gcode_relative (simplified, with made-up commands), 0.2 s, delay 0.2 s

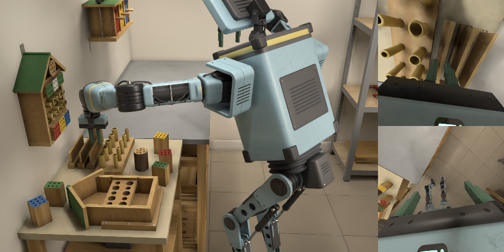R 399 -166 1175, 0 0 -100, 0 -100 0, 110. L 511 545 859, -1 1 -100, 73 68 0, 18. Base. Camera -837 1251 1665, 66 -61 -45, -68 -73 -1

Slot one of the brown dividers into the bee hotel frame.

T2 G91 G1 X0.0 Y-0.1 Z3.3 A0.0 B0.0 C0.0 S0.0
